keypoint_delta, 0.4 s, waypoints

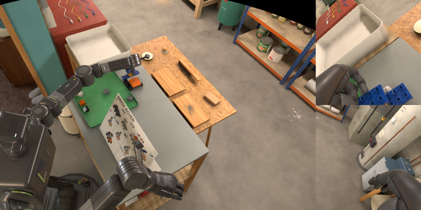R 66 853 252, 0 100 0, 100 0 3, 96, tips 15 -12 123, 21 106 124, 4 106 125, -13 107 122, -28 104 102. L -122 1204 1146, 1 100 0, 53 0 -85, 16, tips 17 -25 107, 19 -67 108, 6 -45 62, -10 -42 56, -22 -41 51. Base. Camera 1298, 5 81 58, 100 -6 0

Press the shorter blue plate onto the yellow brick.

R500500500 L496516500498500515514501488t501486494i502514493m500501501r500500500l501500500 B500500500
